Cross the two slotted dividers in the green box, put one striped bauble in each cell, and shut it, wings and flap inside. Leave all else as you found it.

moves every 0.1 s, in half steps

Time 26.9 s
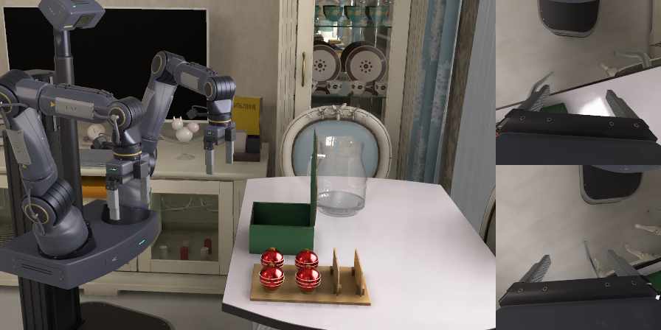C516 R432626585500600500542500591110e358561612 L481625670500600500542500591110e436562735

R498498501 L498498501
L499500503
R499500503
Re502490499 Le502492499
Re502484499 Le502484499
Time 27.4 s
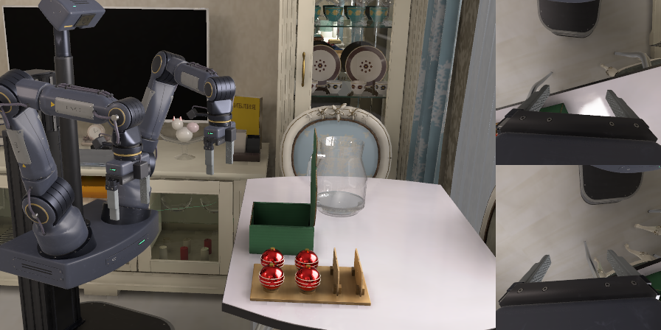C516 R432626585500600500542500591110e359560612 L481625670500600500542500591110e436561735

Re504482499 L498500501e502482499
Re504480499 Le503480497
Re504476499 Le503476497
R498500501e506472498 Le504474499
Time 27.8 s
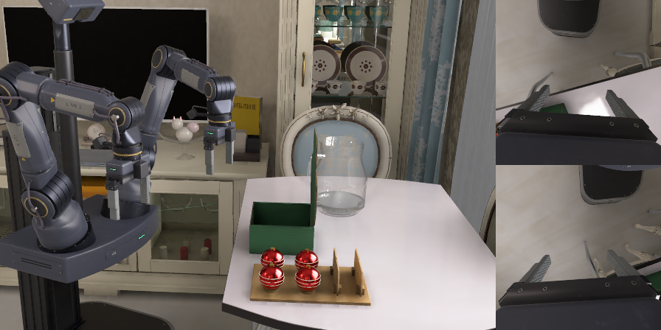C516 R432626585500600500542500591110e359556612 L481626670500600500542500591110e437556734

Re506470498 Le506470498
Re507466496 Le507468496
Re509464495 Le506464494
Re509462497 Le506464494
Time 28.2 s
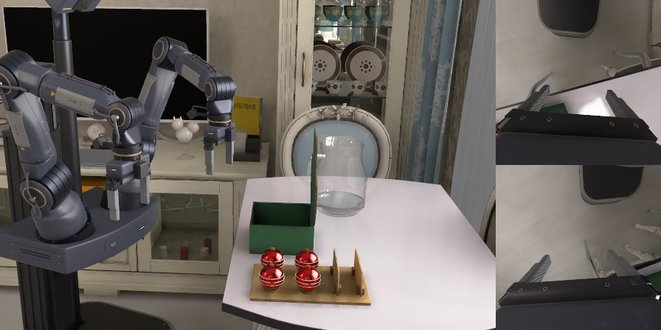C516 R432626585500600500542500591110e360548611 L481626670500600500542500591110e438549734

Re511460496 Le508462493
Re513462494 Le510464492
Re513462494 Le510464492
Re515462495 Le510464491
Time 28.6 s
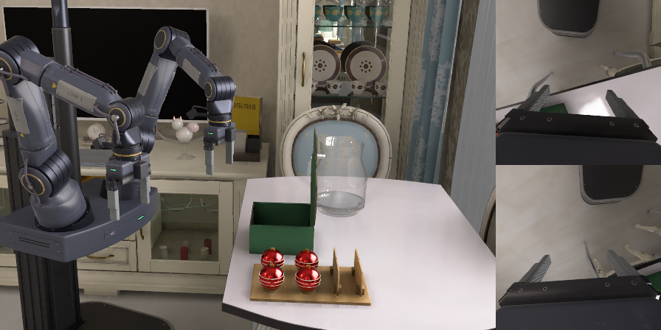C516 R432626585500600500542500591110e363540610 L481626670500600500542500591110e440541732

Re517462494 Le511464490
Re516462492 Le511464490
Re516462492 Le511464488
Re518462492 Le513464487
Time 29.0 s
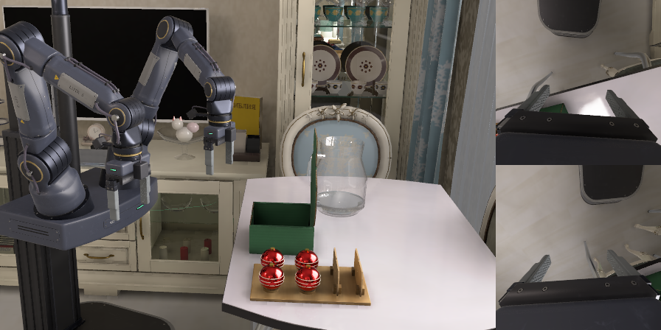C516 R432626585500600500542500591110e366531609 L481626670500600500542500591110e442533730

Re520464491 Le515466487
Re520464491 Le515466487
Re522464491 Le514466485
Re522464491 Le514466485
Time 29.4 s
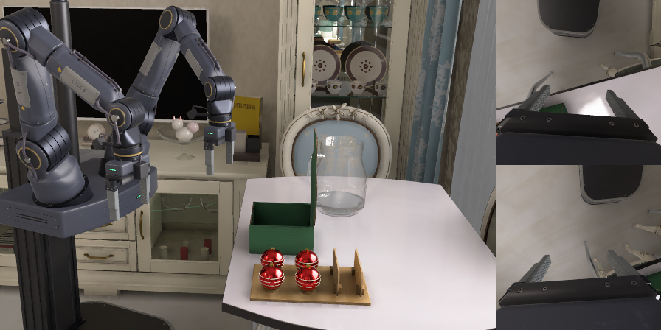C516 R432626585500600500542500591110e371523607 L481626670500600500542500591110e445526727

Re524466490 Le516468484
Re520472491 Le515472487
Re516478492 L499498503e511480488
R498496501e513482494 Le508484491
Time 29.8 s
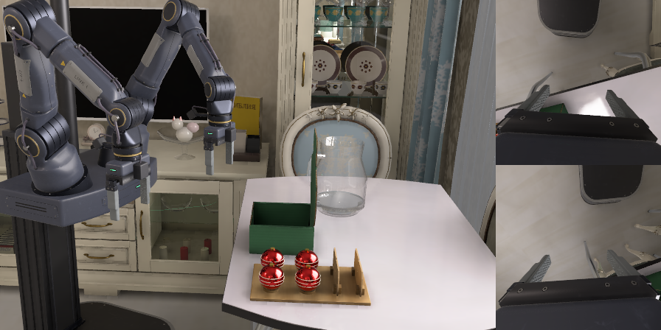C516 R432626585500600500542500591110e375517605 L481626670500600500542500591110e448520724

Re511486494 Le508486493
hold
Re508492497 L498496501e503494497
Le503494497
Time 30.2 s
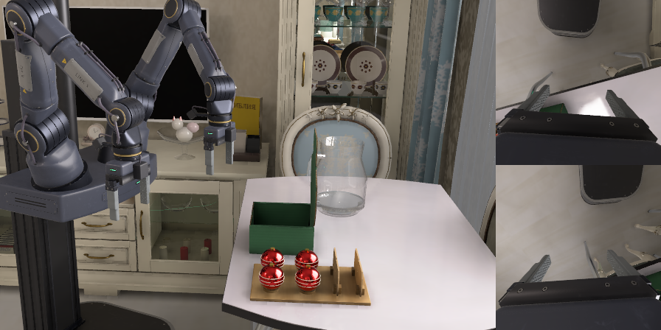C516 R432626585500600500542500591110e377515604 L481626670500600500542500591110e449518723

hold
L499500503
hold
hold
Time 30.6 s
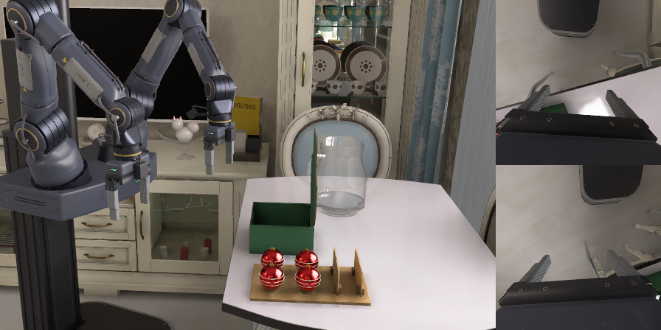C516 R432626585500600500542500591110e377514604 L481626670500600500542500591110e449517723

R501492496500510500460 L494492496500490500460
R501486491500520500460 L490488489500480500460
R500482487500528500460 L487484485500472500460
R499480484500534500500 L486482482500466500500
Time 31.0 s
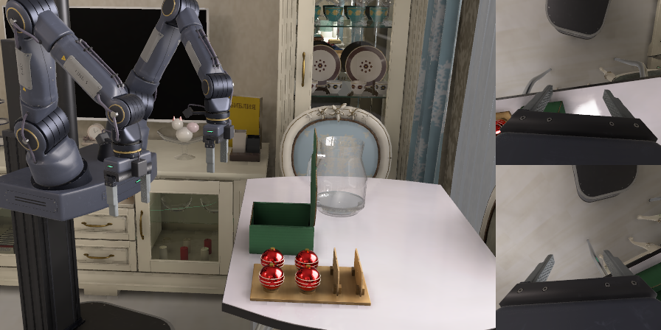C516 R432623583500600501556500583089e377514605 L479623667500600500526500597092e448516721

R499480484500534500460 L486480482499466498460
R499480484500534500460 L484480482499466498460
R501480483498536501460 L484480482500466500460
R501480483498536501500 L486482482500464500500
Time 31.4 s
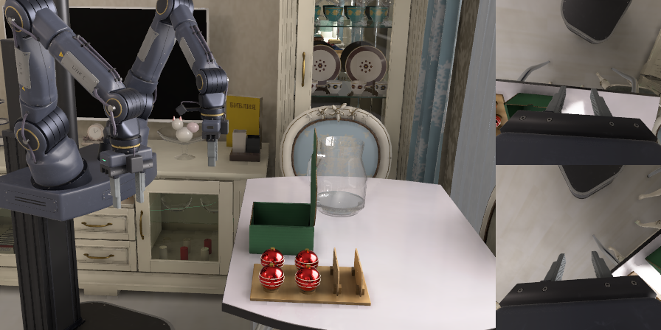C516 R432619579500600500576500565043e376513605 L475619663500600500500500600040e444515719

R501480483500534500500 L486482482500464500500
R499480484499534498500 L484482482500466500500
R499480485500534500500 L484482482500468500500
R499482485500530500500 L486484484500470500500
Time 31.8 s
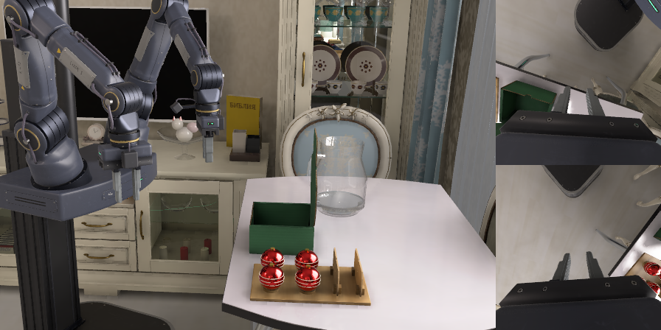C516 R432616575500600500589500546030e375513606 L473616659500600501477500597031e441514716

R499488490500522500500 L490488489498478501500
R500492494500514500500 L494492496500486500500
L497494499
L498498501500498500500
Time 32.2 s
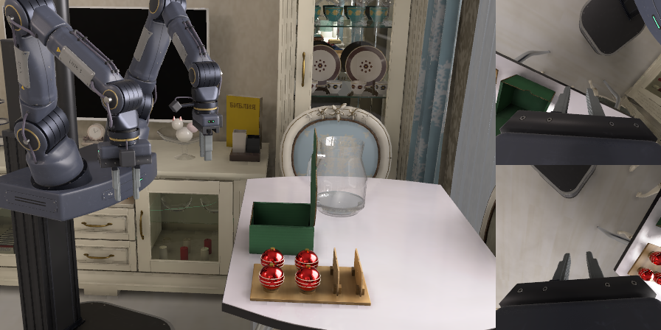C516 R433614573500600500594500535030e375513606 L471614657500600501465500594031e439513715

R499498503
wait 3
R499496503 L499498503
R497496505 L497496503
hold
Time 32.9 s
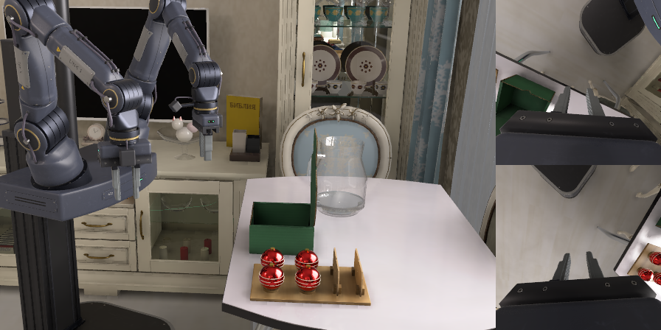C516 R433614573500600500594500535030e375513606 L471614657500600500465500594031e439513715

L499498503
hold
hold
B501498501
B506492506
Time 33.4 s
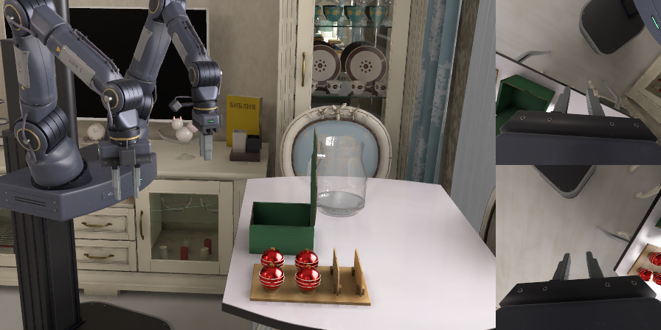C516 R433614574500600500594500535030e375513606 L471614657500600500465500594031e439513715

B512484512
B518476518
B524468524
B528462529
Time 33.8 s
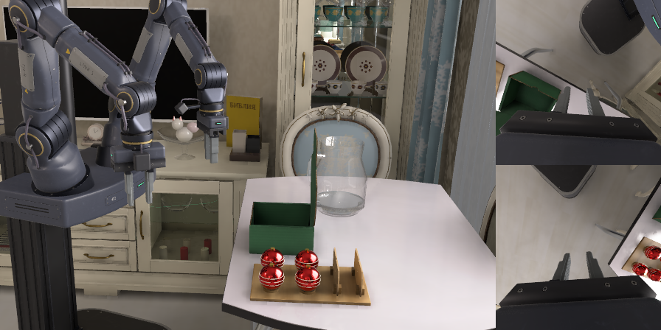C516 R443614563500600500591500541030e383513594 L477614649500600500460500591031e441513707

B533456533
B537452537
B540449539
B541446541
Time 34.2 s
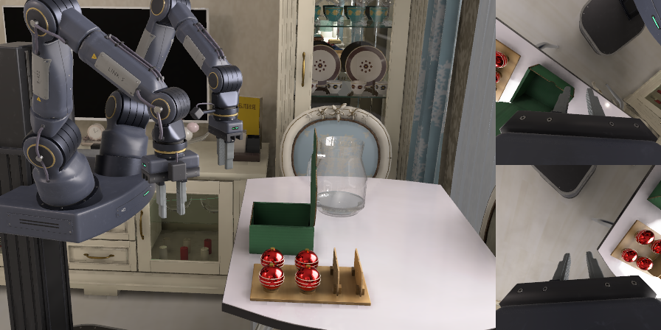C516 R461614548500600500587500550030e400513571 L486614637500600500451500587031e445513689

B540447540
B540447541
B539449539
B536453536
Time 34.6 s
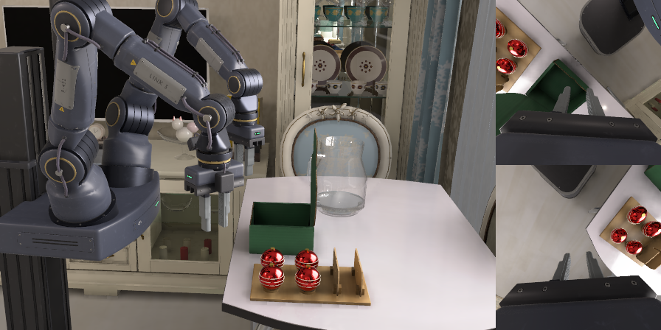C516 R488614530500600500579500561030e421513547 L500614622500600501439500580031e451513670

B533457532
B528463528
B521471522
B516478516
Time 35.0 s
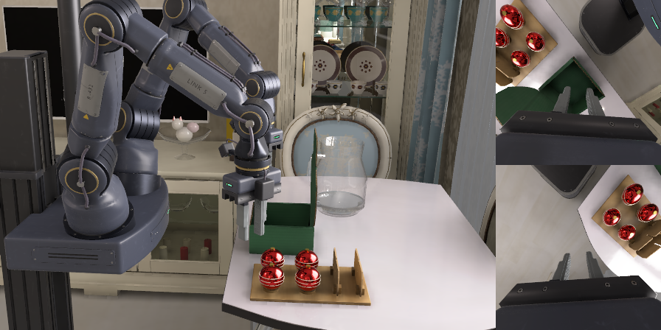C516 R504614522500600500574500567030e437513532 L510614614500600501433499575031e458513657

B510486510
hold
hold
hold
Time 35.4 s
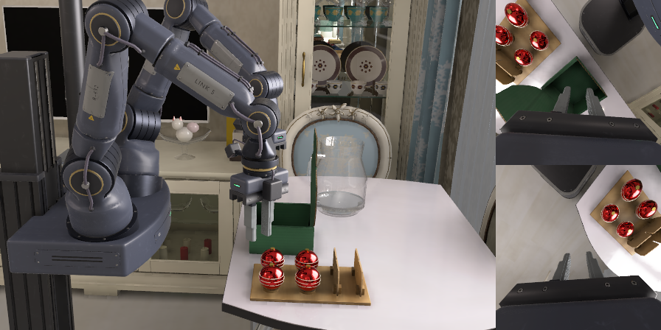C516 R507614521500600500573500568030e441513529 L511614613500600500432500574031e459513654

hold
hold
R514504497500506500497 L502504476500490500497
R528508494500514500497 L506508448500480500500
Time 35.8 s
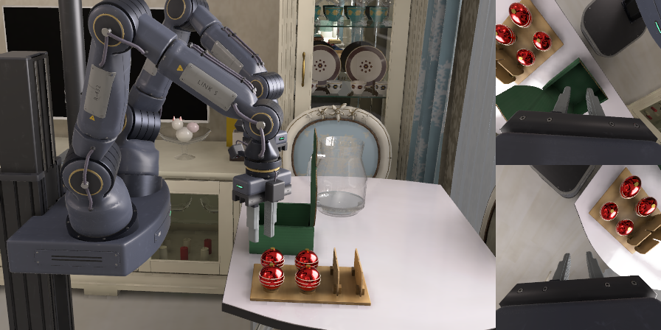C516 R509615520500600500576500565030e443513529 L511615609500600501429499570031e460514653

R545512489500522500500 L509512426500474500500
R553514486500526500500 L510512413500468500500
R557516486500526498500 L510514411498466498500
R557516486500528498500 L510514409498466498500
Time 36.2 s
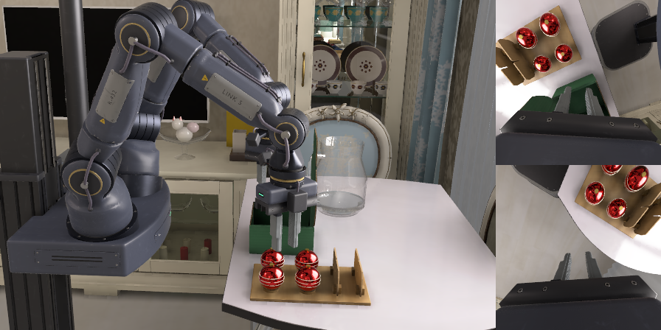C516 R521618517500600501587500550027e454518530 L514618590500600500414500551028e464518638

R559516486498528500500 L514514409498466500500
R559518486498528500500 L522516411500466500500
R559518486500528498500 L539522425500466500500
R557516486500528498500 L557526438498468498500
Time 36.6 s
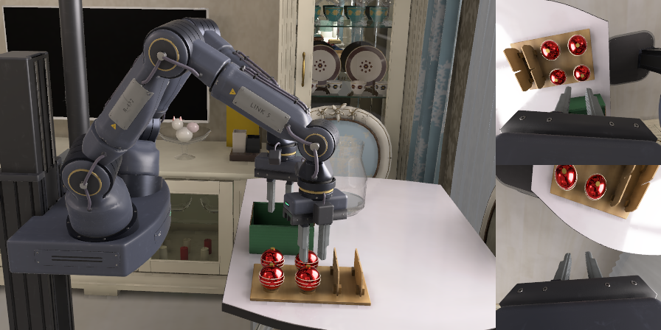C516 R533622514499600500595500532027e466525531 L519621574499600501405499531028e469528622

R559516486500528500500 L575528455498472498500
R559516488498526498500 L586528476498478500500
R559516486498528498500 L593532491498480500500
R555514488500528500500 L588534500498484498500
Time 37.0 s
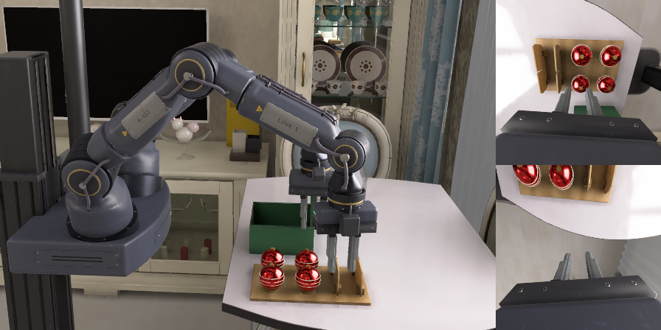C516 R548626510500600500600500509027e478535532 L540629566499600500401499511028e480545613

R551514488500524500500 L577540513500488498500
R543512491500520498500 L562546526500492498500
R531508492498514498500 L542540529
R516502497498508498500 L521524521
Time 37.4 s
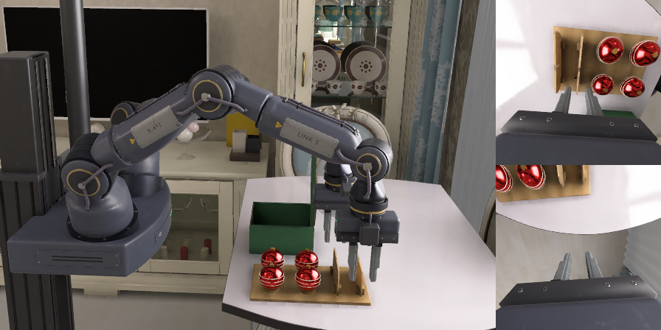C516 R556629508500600500600500496027e485544532 L552638571500600500400500506028e489560613

R506500500 L505510512
R500498502500502500500 L500502506
hold
R498498502
L498500502
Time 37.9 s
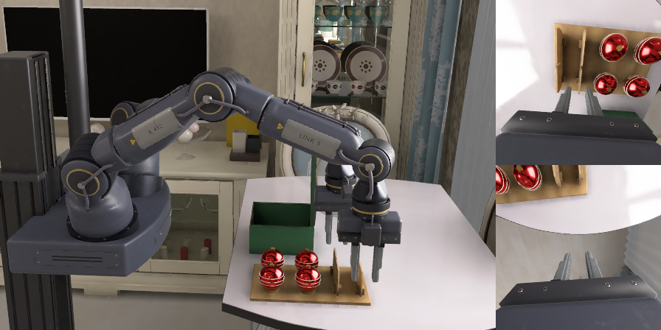C516 R557629508500600500600500494027e486546532 L553639572500600500400500506028e489561614

L496514506
L493530508
L496538506
L496538504
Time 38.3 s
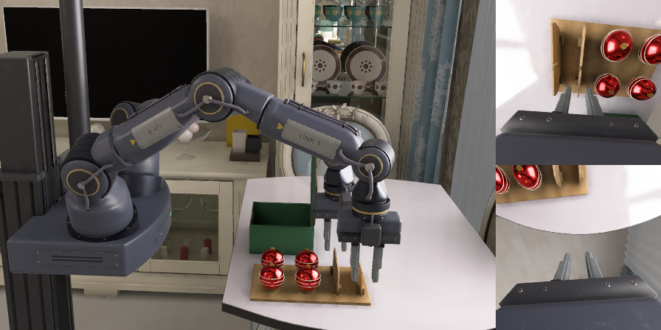C516 R557629508500600500600500494027e486546532 L553645572500600500400500506028e490562614

L498530502
L498522502
L498510502
hold
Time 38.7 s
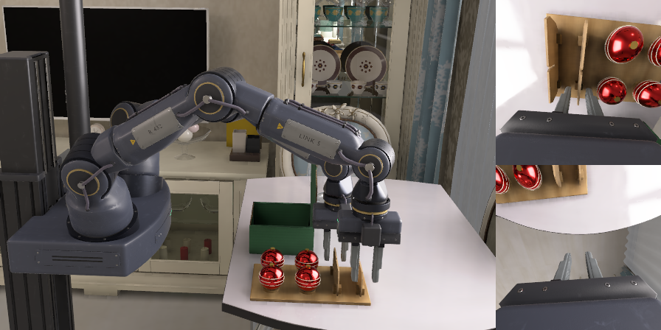C516 R557629508500600500600500494027e486546532 L553650572500600500400500506028e490565613

hold
L498498502498500500473
L498498502
L498498502500500500500
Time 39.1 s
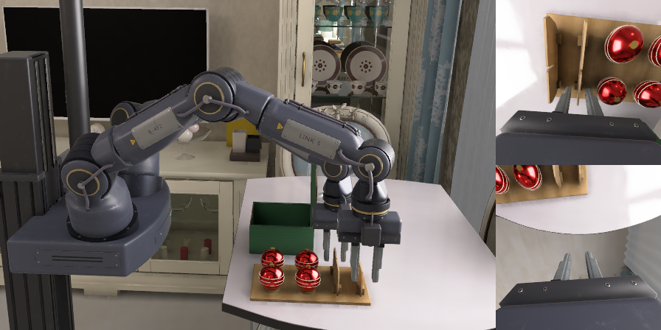C516 R557629508500600500600500494027e486546532 L552650573500600499400500506028e490564614

hold
hold
hold
hold
hold
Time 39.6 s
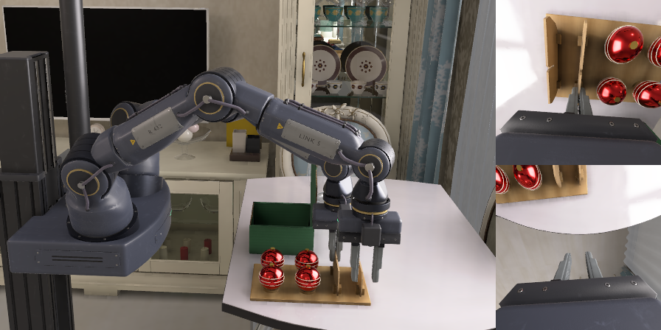C516 R557629508500600500600500494027e486546532 L552650572500600500400500506002e490565613

L498474502
L498448500
L494424496
L487416491498500500500
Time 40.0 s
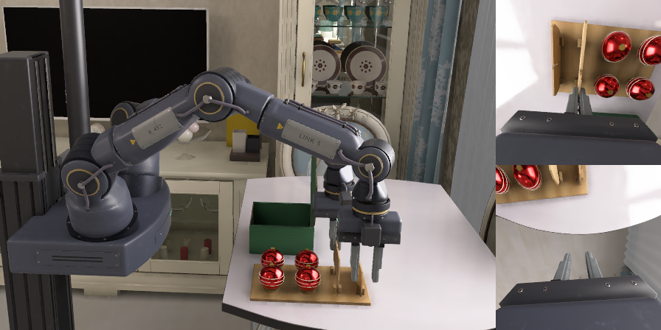C516 R557629508500600500600500494027e486546532 L552641572500600500400500506002e489560614

L459422487494500502500
L429436487488500501500
L411450488484500501500
L403460489484498503500
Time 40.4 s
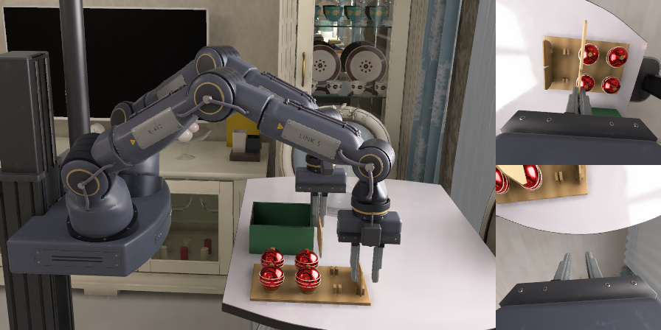C516 R557629508500600500600500494027e486546532 L539627568500600491400500506002e480541618

L402466497480498505500
R500500506 L403468505476500504500
R504504530 L409472518470500504500
R510508557 L418478526466500504500e479448595
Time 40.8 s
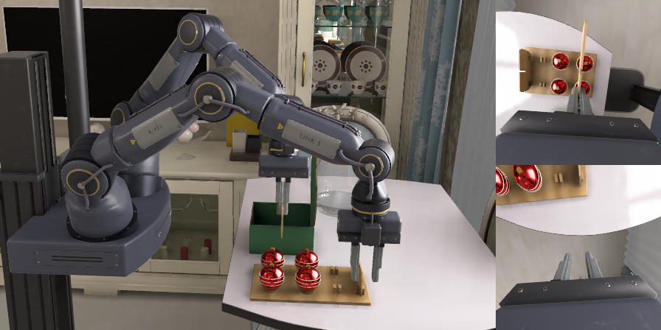C516 R557630509500600500600500494027e487546533 L521621568498597477400499505002e470524631

R514514581 L427482537464498505500e489462605
R515518595 L435486540466498506500e493476604
R517520601 L437488540466500504500
R517518597 L439486540466500504500
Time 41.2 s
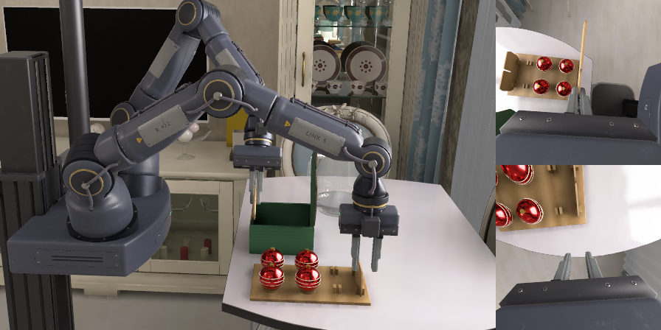C516 R561634529500600500600500494027e489546543 L504617577496586449400498504002e467517654

R515522597 L441486540466500504500
R510522591 L447488536468500504500
R505516569 L460490527476500504500
R503510540 L475492516486500503500
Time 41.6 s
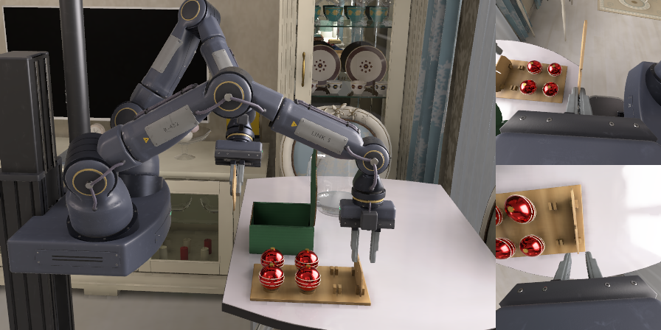C516 R564638548500600500600500494027e492548552 L493614584494572431400496504002e466519674

R501506516 L488496505
R498500506 L496500502498500500500
hold
hold
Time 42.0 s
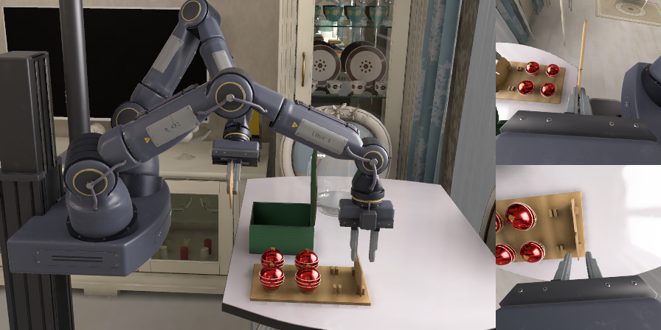C516 R564639550500600500600500494027e492549553 L492614585494570429400496504002e466519676

L498498500
hold
R498498498 L498498498
hold
hold
L498500500
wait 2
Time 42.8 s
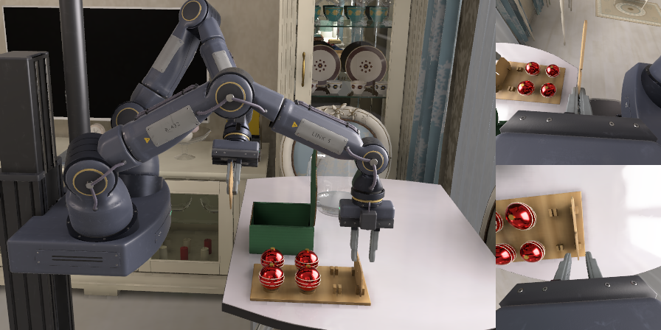C516 R564639550500600500600500494027e492549553 L492614585494570429400496504002e466519676

R496516500
R494532500
R494540500
R496536502500498498500
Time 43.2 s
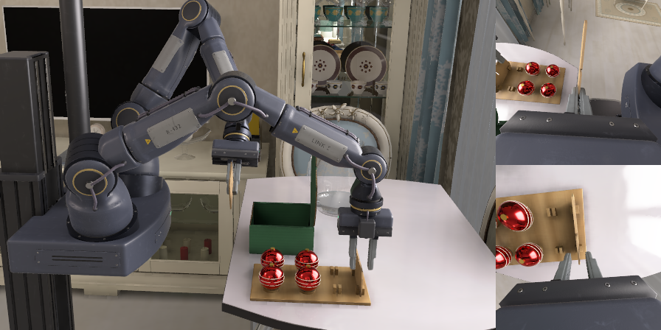C516 R563645550500600500600500494027e493551553 L492614585494570429400496504002e466519676

R498532500
R498522500500500500500
R498512500
hold
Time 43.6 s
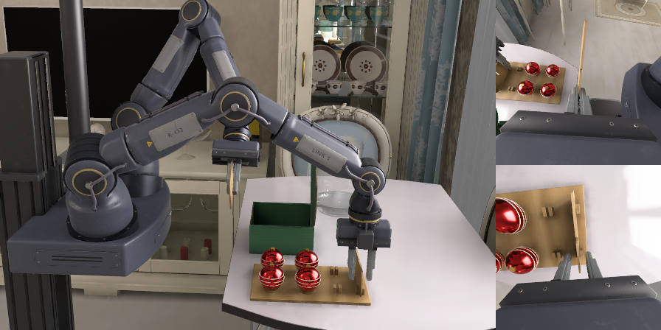C516 R563651550500600500600500495027e494554553 L492614585494570429400496504002e466519676

hold
R498496500500500500473
hold
hold
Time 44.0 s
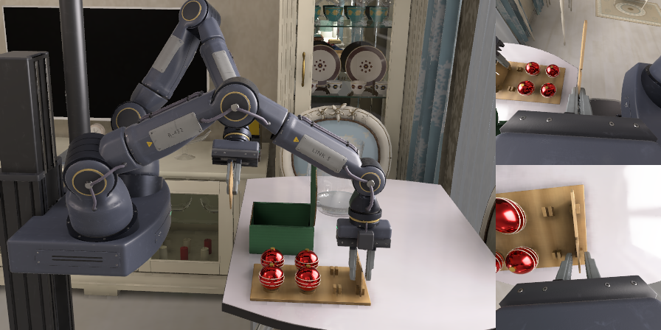C516 R563650550500600500600500495016e494554553 L492614585494570429400496504002e466519676

hold
R498500500
hold
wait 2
R498474500 L498496498492500501500
